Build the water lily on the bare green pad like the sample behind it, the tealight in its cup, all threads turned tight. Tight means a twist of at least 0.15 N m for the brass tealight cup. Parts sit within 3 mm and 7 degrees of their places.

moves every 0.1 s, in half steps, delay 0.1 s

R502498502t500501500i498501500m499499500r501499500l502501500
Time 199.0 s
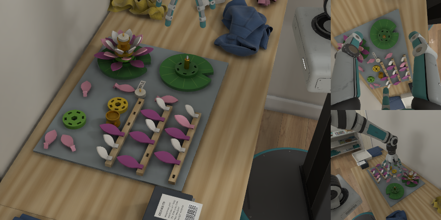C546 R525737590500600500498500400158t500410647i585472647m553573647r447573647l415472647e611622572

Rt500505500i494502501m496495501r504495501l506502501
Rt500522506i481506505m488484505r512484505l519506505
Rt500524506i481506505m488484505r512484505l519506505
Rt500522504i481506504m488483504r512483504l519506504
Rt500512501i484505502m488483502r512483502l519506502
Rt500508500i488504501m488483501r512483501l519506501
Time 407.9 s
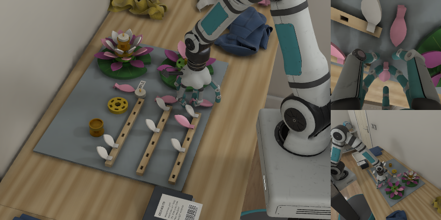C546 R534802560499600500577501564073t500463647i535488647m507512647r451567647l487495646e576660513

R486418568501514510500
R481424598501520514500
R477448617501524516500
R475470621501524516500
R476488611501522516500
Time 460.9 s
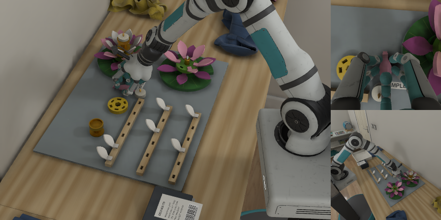C546 R476809577454588510583538541030t500474646i526492647m513517647r512483593l477492645e556677525

R502486498
R502480500
R502476500
R502474500
R502472498
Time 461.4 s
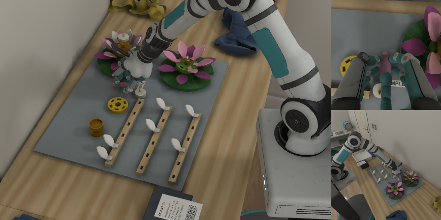C546 R476804577454588510583538541030t500474646i526492647m513517646r512483593l478493645e558675524

R502470500
R502472500
R502484498
hold
R502498500
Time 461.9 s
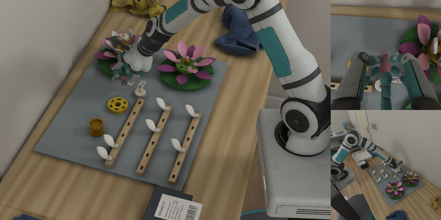C546 R476799577454588510583538541030t500474646i526492647m513517646r512483593l478493645e559672522

hold
hold
hold
R485498493
R466500485
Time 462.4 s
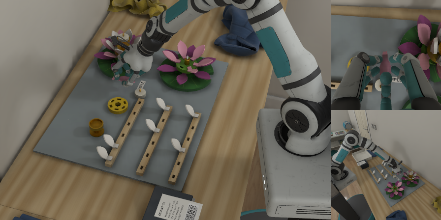C546 R476799577454588510583538541030t500474646i526492647m513517646r512483593l478493645e559672522

R442512477502500498500
R429524472502500496500
R442528477
R466524485
R487518493500500500500
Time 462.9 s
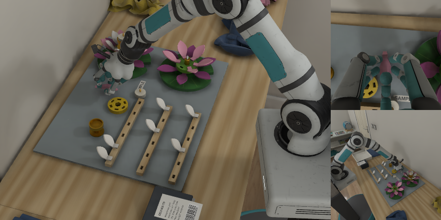C546 R460805571456589511584536542030t500474646i526492647m513517646r512483593l478493645e549680521

R498518496
R502514500
R502508500
R502504500
hold
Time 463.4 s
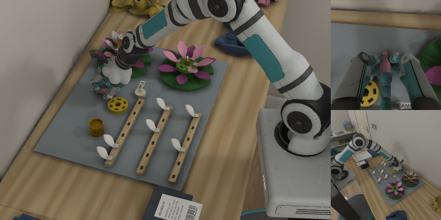C546 R460809571456589511584536542030t500474646i526492647m513517646r512483593l478493645e548682522

hold
hold
Rm505507500l492497499
Rm505507499
Rl492498499
Rm503504500l494498501
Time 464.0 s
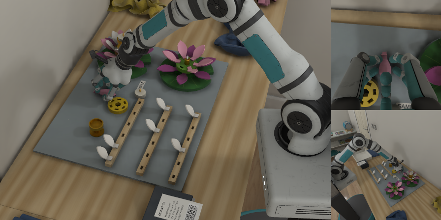C546 R460809571456589511584536542034t500474646i526492647m517522645r512483593l471491644e547682522

Rm501501501l498499502
Rm500500501l501500502
Rm499499501
Rl502501501
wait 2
R508486497l501500500
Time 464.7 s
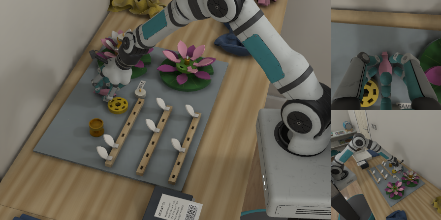C546 R460809571456589511584536542035t500473647i526492647m517523647r512483593l470490646e547682522

R510474497500500498500
R500466498497498488500
R488464499494498478500
R478476502493498468500
R472488507493496463500
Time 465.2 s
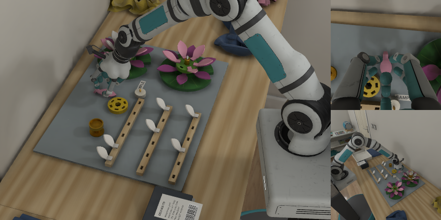C546 R459802570467594507587528542035t500473647i525492647m517523647r512483593l471490646e546682521

R467496507492496461500
R468496507493498465500
R478498502493498472500
R488496501496498482500
R496496500499500492500
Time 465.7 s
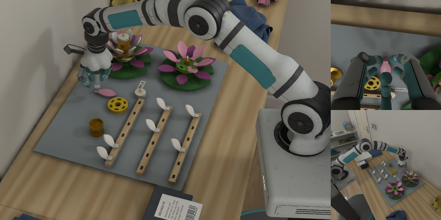C546 R452801572497600500590502543035t500473647i525492647m517523647r512483593l471490646e535701523

R500496498500500498500
R502498498
hold
Rt500490500i509497500m495493500r499501510l508503501
Rr496505515
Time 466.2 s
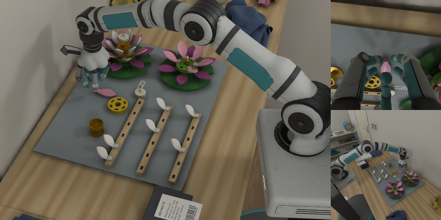C546 R452801572500600500590500543035t500473647i526492647m517523647r512483593l471491646e534702523

Ri508497500r496505515l509503500
Rr495507515
Rm499499500r494507514l503501499
Rr494508514
Rr493509513
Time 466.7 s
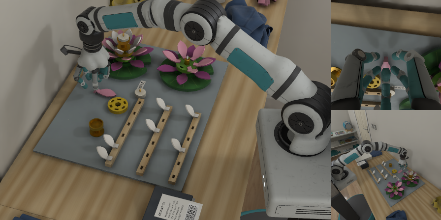C546 R452801572500600500590500543028t500464647i535489647m512516647r505493618l481494647e534702523

Rr493510513
Rr492511512
Rr492512511
Rr491512510
Rr491513510
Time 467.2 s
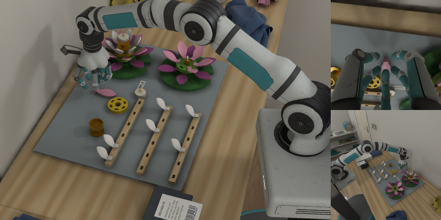C546 R452801572500600500590500543027t500464647i535489647m512516647r495506634l481494647e534702523

Rr490514509
Rr498503504
Rr491512504
Rr489515506
hold
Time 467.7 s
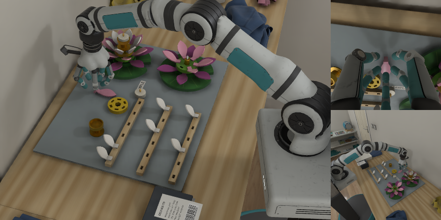C546 R452801572500600500590500543042t500463647i535489647m512516647r482525646l481494647e534702523

Rr489516504
Rr488516502
Rr488516501
Rr488516500
Rr488516499
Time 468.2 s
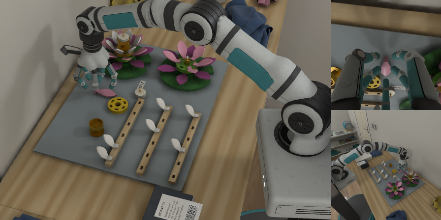C546 R452801572500600500590500543060t500463647i535489647m512516647r466546651l481494647e534702523

Rr488516497
Rr489515496
Rr493510497
hold
R502502500
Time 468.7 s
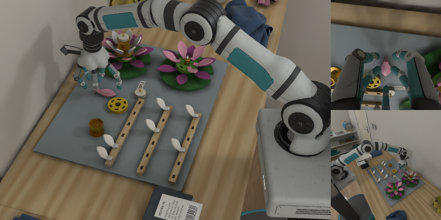C546 R452801572500600500590500543077t500463647i535489647m512516647r451567647l481494647e534702523

R500512500
R500522498498502500500
R502524498
R502522500500500500500
R502516500
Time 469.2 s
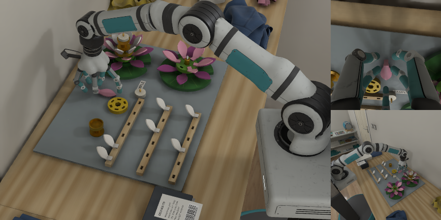C546 R451806572500600499591501542078t500463647i535489647m512516647r451568647l481494647e533704524

R502510500
R502506498
hold
R502500498
hold
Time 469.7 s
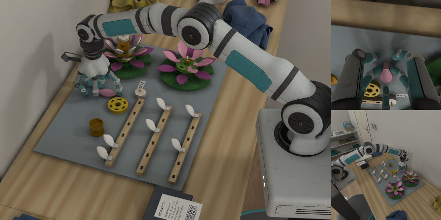C546 R451809572500600500590500543078t500463647i535489647m512516647r451568647l481494647e532706524

hold
Rm498497500l504501500
Rm496495500l506502500
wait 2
R502498500
Rm498498499l502501499
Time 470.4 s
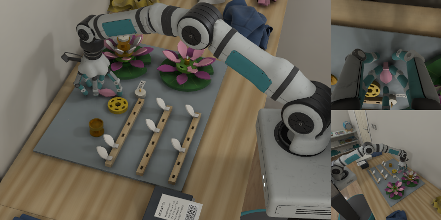C546 R451809572500600500590500543074t500463647i535489647m509512647r451568647l485495647e532706524

Rm498497498l503501499
Rm497496497l504501498
Rl505501498
Rm497497497l505502498
Rl505503497
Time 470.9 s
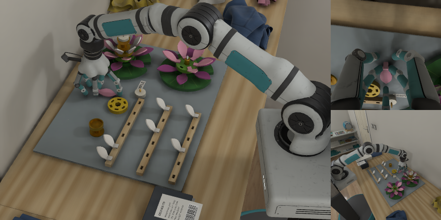C546 R451809572500600499590500543073t500463647i535489647m509511646r451568647l486495647e532706524

hold
R502494500
R504484500500496500500
R510470501500488500500
R525446508502468498500
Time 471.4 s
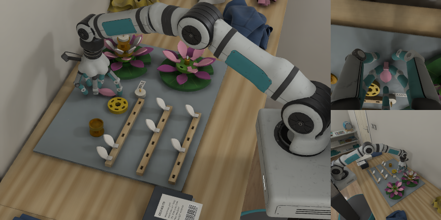C546 R452807572500600499589500545074t500463647i535489647m509511646r451568647l488495646e533704524

R542422516502444498500
R556410521502422498500
R564410522502408496500
R566420524501402494500
R567430526501402492500
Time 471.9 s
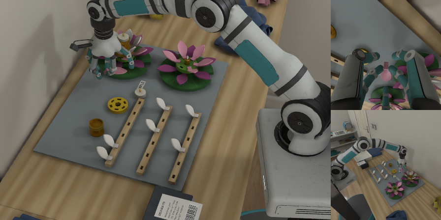C546 R465786577502600502543497590074t500463647i535489647m509511646r451568647l488495646e545686523

R566448524501402492500
R568470524499402492500
R568486524499404490500
R569492526499404490500
R567496526497402490500
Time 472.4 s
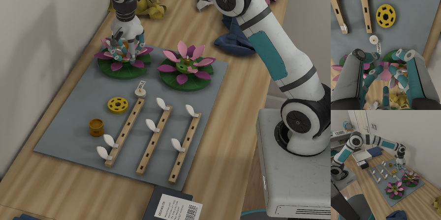C546 R482777584505600505462497592074t500463647i535489647m509511646r451568647l488495646e553677522

R566498524497402488500
R566498524497402488500
R566498524497402488500
R569498526495404488500
R569498526495404486500
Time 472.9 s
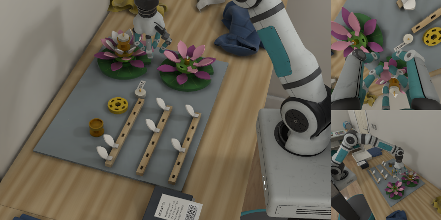C546 R500776591509599509403506524074t500463647i535489647m509511646r451568647l488495646e562671522

R568498524495402486500
R566498524495402484500
R566498524495404484500
R566498524493404485500
R568500524492404483500
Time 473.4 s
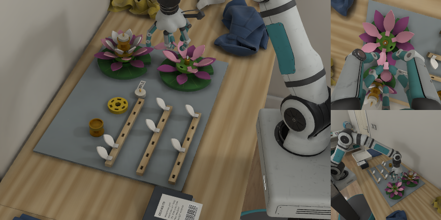C546 R520776599512598513430518431074t500463647i535489647m509511646r451568647l488495646e571666522

R562510522493412485500
R548528518493432487500
R533538511495454490500
R514536503498478496500
R506522499
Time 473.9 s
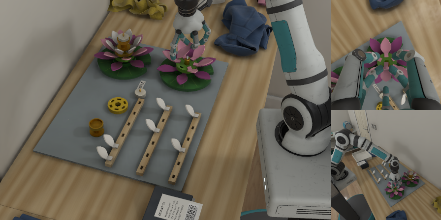C546 R533783604514598515487517402074t500463647i535489647m509511646r451568647l488495646e573667525

R502510498
R502502498502500500500
hold
hold
R500506498
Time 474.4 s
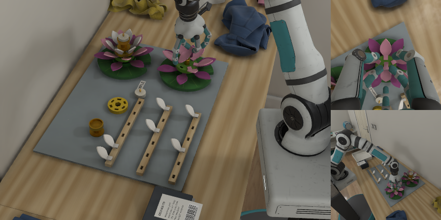C546 R533786604514598516488517402074t500463647i535489647m509511646r451568647l488495646e573667525

R502516498498500500500
R502520500
R502520500
R502518498
R502514498
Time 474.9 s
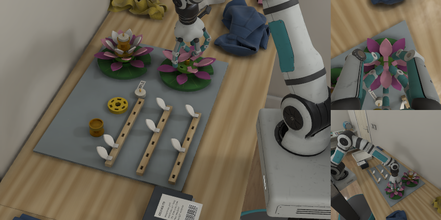C546 R533790604514598515488516402074t500463647i535489647m509511646r451568647l488495646e572669527

R500510498
hold
R502500498
hold
R502486500
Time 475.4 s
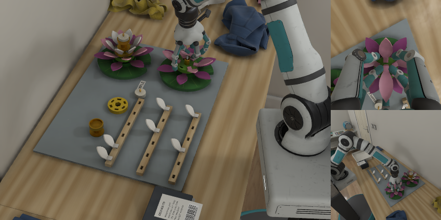C546 R533792604514598515488516402074t500463647i535489647m509511646r451568647l488495646e571670528

R500472498
R491454487498498504500
R482444476497496510500
R473464466495496514500
R466496463493496515500
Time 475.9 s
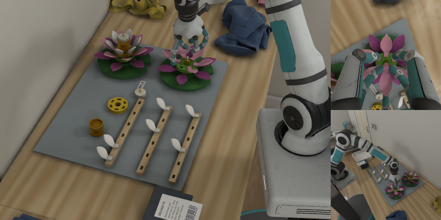C546 R531784602511598514489515402074t500463647i535489647m509511646r451568647l488495646e574666524

R475532472495496511500
R491554487499498506500
R500552496
R502534500
R502516498
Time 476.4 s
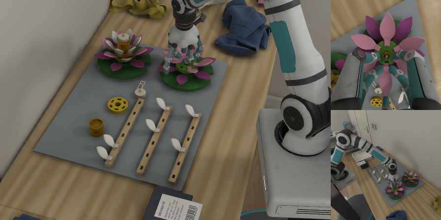C546 R525792596502599511490511401074t500463647i535489647m509511646r451568647l488495646e572667525

hold
hold
hold
R498502498496504498500
R496506496494508497500
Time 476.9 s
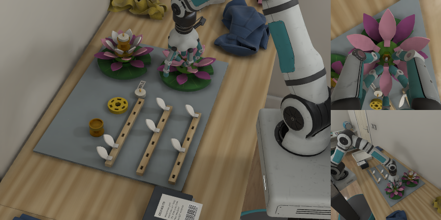C546 R525794596502599511490511401074t500463647i535489647m509511646r451568647l488495646e571668525

R495508494
R497506494500502500500
R500506496
R502504498
hold
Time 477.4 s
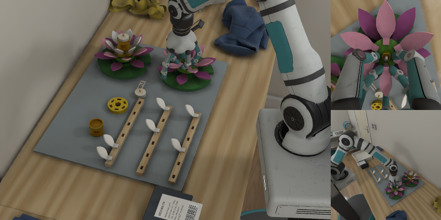C546 R524797595504600508486509401074t500463647i535489647m509511646r451568647l488495646e570670527

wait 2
R502498500
R504500502
hold
R504498502
hold
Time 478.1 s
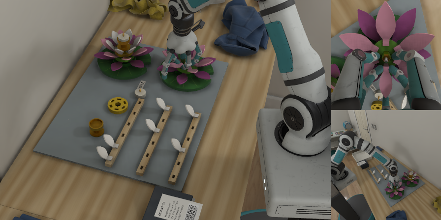C546 R525797595504600508486509401074t500463647i535489647m509511646r451568647l488495646e570670527

hold
hold
Rm504506500l493498500
Rm505507500l492497500
Rl492497500
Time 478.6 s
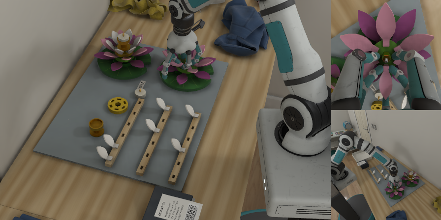C546 R525797595504600508486509401075t500463647i535489647m510513645r451568647l486495646e570670527

Rm502503501l497499501
Rm499499501l501501501
hold
Rm498498500l503501500
hold
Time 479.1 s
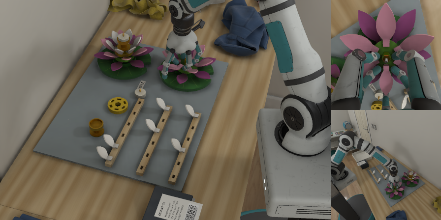C546 R525797595504600508486509401078t500463647i535489647m512516646r451568647l482494647e570670527

Rm499499500l501500500
hold
hold
R504488502494500501500
R504478504488500501500
R504482502490500503500
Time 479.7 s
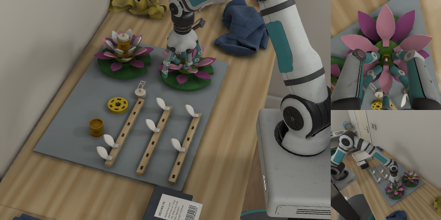C546 R525795596504600504486504401077t500463647i535489647m511515646r451568647l483494647e570670528

hold
hold
hold
Rm495493500l508503500
hold
Rm495493499l508503499
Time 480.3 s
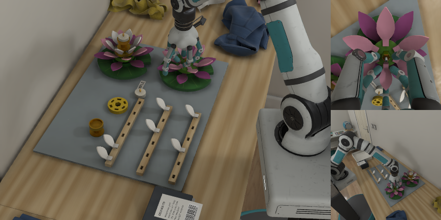C546 R525794596503600502486502401076t500463647i535489647m510514647r451568647l484494647e571670528

Rm497496500l505502499
hold
hold
hold
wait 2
R502502500
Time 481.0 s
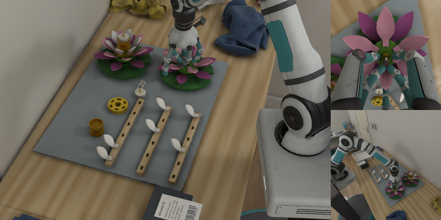C546 R525794596503600502486502401070t500463647i535489647m505507647r451568647l492497646e571670528

R502504500
R502506500
R502504500
R502504500
R502502500
